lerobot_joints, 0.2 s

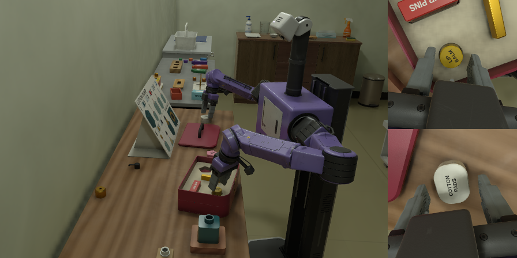R joints 130 136 71 114 -60 -128 11, 254 -597 829, 17 5 -98, 27 -96 0, 70. L joints 136 76 48 135 -58 -80 20, 397 216 884, 16 -25 -96, -84 -55 0, 47. Torso joints 643. Base. Camera 724 1369 1617, -18 -90 -40, -98 19 3
{"right_j1.pos": 130.4, "right_j2.pos": 136.0, "right_j3.pos": 70.6, "right_j4.pos": 114.0, "right_j5.pos": -60.2, "right_j6.pos": -128.2, "right_j7.pos": 11.0, "right_grip.pos": 75, "left_j1.pos": 135.8, "left_j2.pos": 76.5, "left_j3.pos": 47.6, "left_j4.pos": 135.2, "left_j5.pos": -57.6, "left_j6.pos": -80.2, "left_j7.pos": 20.5, "left_grip.pos": 50, "t1.pos": 643.0, "forward.pos": 0.0, "left.pos": 0.0, "turn_left.pos": 0.0}

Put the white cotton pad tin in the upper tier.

{"right_j1.pos": 132.0, "right_j2.pos": 137.1, "right_j3.pos": 68.0, "right_j4.pos": 113.7, "right_j5.pos": -63.5, "right_j6.pos": -126.2, "right_j7.pos": 9.2, "right_grip.pos": 75, "left_j1.pos": 141.6, "left_j2.pos": 77.7, "left_j3.pos": 51.2, "left_j4.pos": 133.0, "left_j5.pos": -45.3, "left_j6.pos": -87.7, "left_j7.pos": 15.1, "left_grip.pos": 92, "t1.pos": 643.0, "forward.pos": 0.1, "left.pos": 0.0, "turn_left.pos": 0.0}
